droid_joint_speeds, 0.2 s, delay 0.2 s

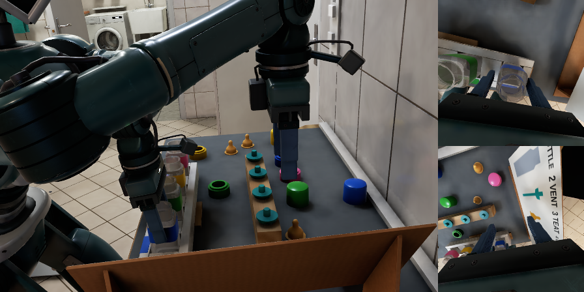R joints 109 44 -90 82 -78 104 -139, 510 -258 267, 0 0 -100, -1 -100 0, 67. L joints 95 -13 -96 97 86 -85 110, 301 -147 98, 14 0 -99, 0 -100 0, 67. Torso joints 304. Base. Camera 434 -766 509, -3 92 -39, 100 -1 -8

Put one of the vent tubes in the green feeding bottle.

[0.00, -0.01, 0.00, -0.01, 0.00, 0.00, 0.00, 0.39, 0.32, 0.20, 0.37, 0.01, 0.42, -0.23, -0.21, 0.39, -0.002, 0.000, 0.000, 0.00]
